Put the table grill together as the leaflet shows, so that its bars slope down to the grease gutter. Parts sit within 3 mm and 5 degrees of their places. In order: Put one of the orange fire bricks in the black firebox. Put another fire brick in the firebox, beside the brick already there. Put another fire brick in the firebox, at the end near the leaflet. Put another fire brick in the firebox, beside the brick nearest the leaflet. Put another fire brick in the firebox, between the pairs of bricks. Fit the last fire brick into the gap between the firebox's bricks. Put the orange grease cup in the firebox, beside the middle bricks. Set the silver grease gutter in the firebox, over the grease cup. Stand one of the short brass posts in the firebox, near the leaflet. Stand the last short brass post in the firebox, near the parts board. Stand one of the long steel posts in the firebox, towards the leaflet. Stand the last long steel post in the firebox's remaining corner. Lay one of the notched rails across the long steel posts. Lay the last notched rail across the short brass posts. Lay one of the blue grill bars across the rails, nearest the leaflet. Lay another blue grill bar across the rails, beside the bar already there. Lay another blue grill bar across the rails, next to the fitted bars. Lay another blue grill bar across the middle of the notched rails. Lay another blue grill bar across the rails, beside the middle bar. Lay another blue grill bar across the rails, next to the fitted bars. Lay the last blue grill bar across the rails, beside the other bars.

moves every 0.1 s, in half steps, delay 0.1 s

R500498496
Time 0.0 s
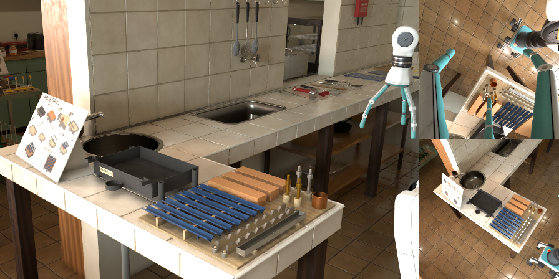C518 R654608629500600500434500425175t500404700i583548700m417548700e734567606

R500494496
R502486494e506488492
R502474494e508470484
R504460494e508452478
R502450494502500502500e506442478
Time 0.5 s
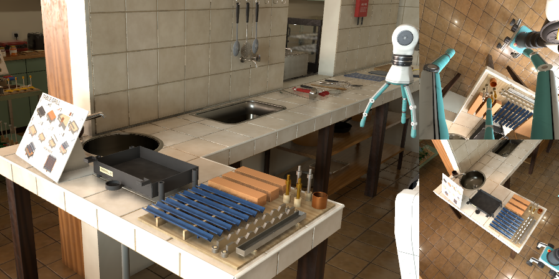C518 R654606629500600500434500425175t500404700i583548700m417548700e734565604

R500440496e504436478
R500432496e502432480
R500434496e500432484
R500440496e502436488
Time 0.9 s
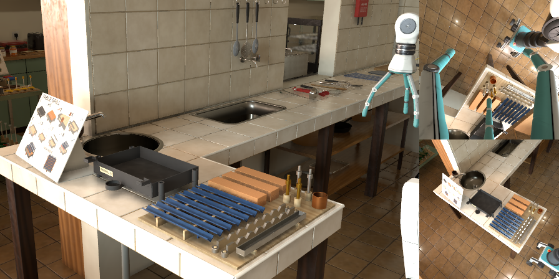C518 R655596629499600500434500425175t500404700i583548700m417548700e734553599

R498446498e502440492
R500446498500500500500e502442492
R500448498e502444494
R500446496e502444494
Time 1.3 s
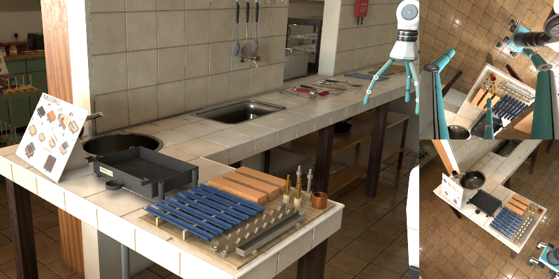C518 R655586629499600500434500425175t500404700i583548700m417548700e734541597

R498448496e504446496
R498448496e502444496
R498448498e502444496
R500446498e502444494
